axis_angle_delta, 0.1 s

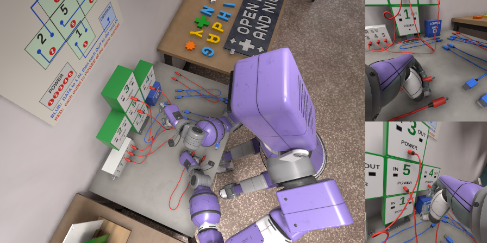R 401 -270 197, 45 -37 -81, 4 -90 43, 12, tips 17 28 106, 18 66 108, 6 44 74, -10 40 66. L 288 -111 -4, -37 -36 -86, -69 72 0, 1, tips 18 -34 106, 19 -57 107, 7 -43 70, -10 -40 62. Base. Camera 384 115 1094, -7 -35 -93, -98 22 -1

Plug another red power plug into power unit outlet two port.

right position: 0.0 0.0 0.0; gripper: 1.2; index: -0.1 0.1 0.0; middle: -0.1 0.0 0.0; ring: 0.0 0.0 -0.1
left position: -0.3 0.4 1.0; gripper: 0.0; thumb: 0.0 -0.3 -0.1; index: 0.0 0.4 -0.1; middle: 0.0 0.0 -0.3; ring: 0.0 0.0 -0.3
base: 0.0 0.0 0.0
